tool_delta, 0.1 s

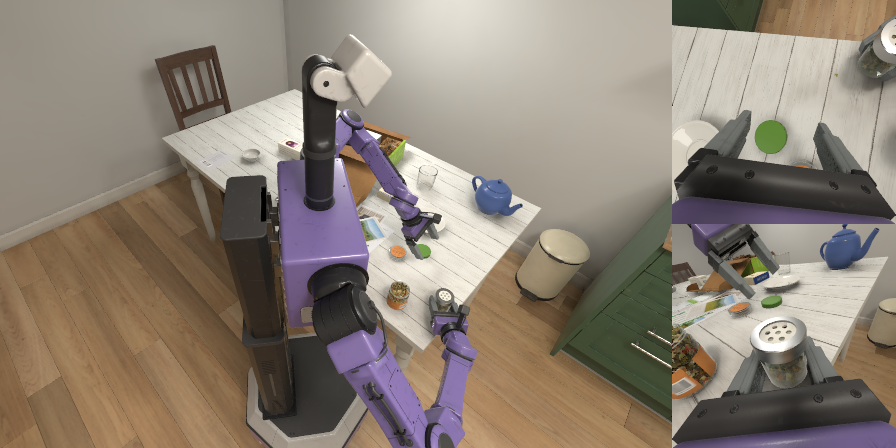R 370 941 621, 5 28 96, 100 -1 -5, 53. L 346 888 810, 51 85 -14, -62 26 -74, 88. Base. Camera 966, 3 70 71, 100 -4 0

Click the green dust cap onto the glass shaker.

R500500500500500500489 L467480504504510451500 B500500500
